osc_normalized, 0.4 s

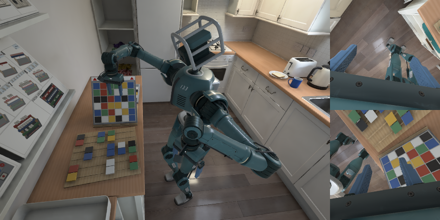R 461 -146 346, -1 0 -100, 82 -57 -1, 57. L 271 401 296, 0 0 -100, 34 -94 0, 110. Base. Camera 514 714 876, -32 -72 -62, -93 37 4

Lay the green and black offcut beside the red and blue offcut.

[-0.020, 0.504, -0.477, 0.001, -0.003, 0.242, -0.04, 0.000, 0.000, 0.000, 0.000, 0.000, 0.000, -1.00, 0.000, 0.000, 0.000]
